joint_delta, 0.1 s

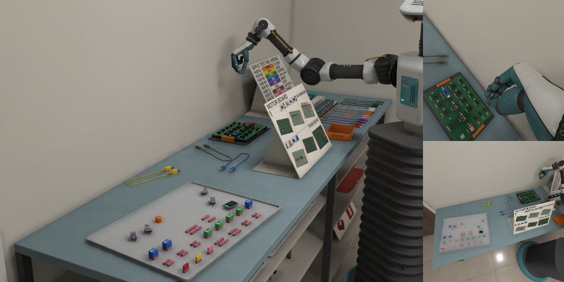R joints 68 61 64 47 -103 3, 454 -665 288, 1 20 -98, 90 -43 -8, 0, tips 15 42 124, 24 51 125, 6 50 125, -10 41 61, -21 40 55. Torso joints 280. Base. Camera 1496 1409 722, -38 -87 -31, -92 40 0

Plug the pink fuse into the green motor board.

R618476416496477418500t500503499i499498499m500500499r500500499l500500500 B500500500
